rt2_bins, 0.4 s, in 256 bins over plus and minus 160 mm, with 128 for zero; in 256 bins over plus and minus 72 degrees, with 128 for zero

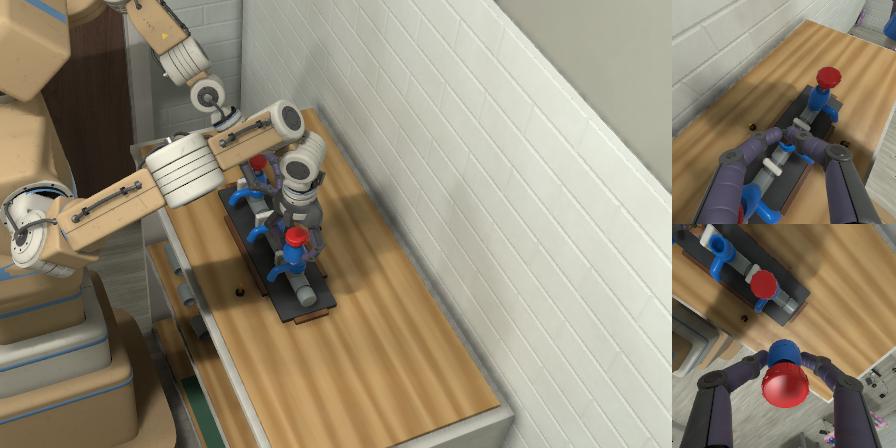R 451 -322 230, 0 0 -100, 60 -80 0, 31, tips 0 -24 145, 0 24 146. L 495 -126 185, 42 -53 -74, -78 -63 0, 1, tips 0 9 146, 0 -9 146. Base. Camera -37 -1295 1512, 34 58 -74, 91 -41 10

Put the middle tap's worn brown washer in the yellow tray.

0 128 128 128 128 128 128 222 128 128 128 128 128 128 134 161 158 128 128 132 255 128 128 128 128 128 128 128 128 128
